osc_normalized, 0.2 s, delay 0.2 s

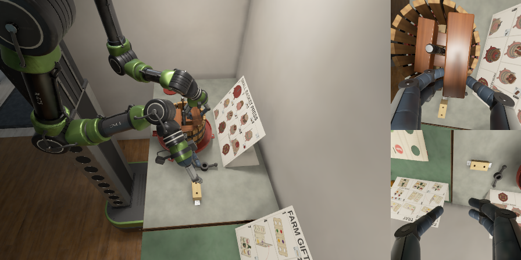R 378 -328 342, 40 -14 -91, -13 97 -21, 46, tips 0 -32 146, 12 32 147, -12 31 146. L 409 23 243, -2 14 -99, 100 10 0, 35, tips 0 25 144, 12 -27 147, -12 -27 146. Base. Camera 342 -641 950, 6 63 -78, 100 -8 1

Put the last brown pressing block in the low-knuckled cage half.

[0.000, 0.000, 0.000, 0.000, 0.000, 0.000, 0.26, 0.000, 0.000, 0.000, 0.000, 0.000, 0.000, 0.000, 0.000, 0.000, -0.006, 0.004, -0.003, -0.001, 0.005, -0.013, 0.68, 0.000, 0.000, 0.000, 0.000, 0.000, 0.000, 0.000, 0.000, 0.000, 0.000, 0.000, 0.000]
